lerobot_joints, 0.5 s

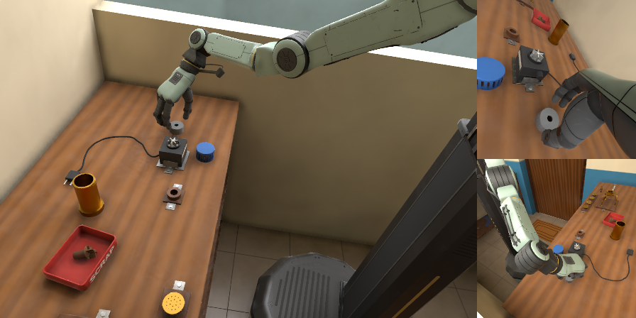R joints 24 45 37 38 -81 -92, 708 -146 49, 0 0 -100, 47 88 0, 60, tips 20 17 149, 31 95 150, 8 96 150, -13 48 80. Torso joints 742. Camera 332 671 704, 13 -73 -67, -95 -28 11
{"j1.pos": 24.2, "j2.pos": 44.9, "j3.pos": 36.6, "j4.pos": 37.5, "j5.pos": -81.1, "j6.pos": -92.2, "grip.pos": 52, "thumb_x.pos": 19.6, "thumb_y.pos": 16.8, "thumb_z.pos": 148.8, "index_x.pos": 30.6, "index_y.pos": 95.2, "index_z.pos": 149.9, "middle_x.pos": 8.2, "middle_y.pos": 95.7, "middle_z.pos": 149.7, "ring_x.pos": -13.3, "ring_y.pos": 48.3, "ring_z.pos": 80.0, "t1.pos": 742.3}

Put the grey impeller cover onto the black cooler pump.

{"j1.pos": 24.2, "j2.pos": 48.3, "j3.pos": 25.3, "j4.pos": 38.6, "j5.pos": -74.8, "j6.pos": -97.1, "grip.pos": 52, "thumb_x.pos": 19.6, "thumb_y.pos": 17.1, "thumb_z.pos": 148.8, "index_x.pos": 30.6, "index_y.pos": 95.0, "index_z.pos": 149.9, "middle_x.pos": 8.2, "middle_y.pos": 95.5, "middle_z.pos": 149.7, "ring_x.pos": -13.3, "ring_y.pos": 48.3, "ring_z.pos": 80.2, "t1.pos": 742.3}
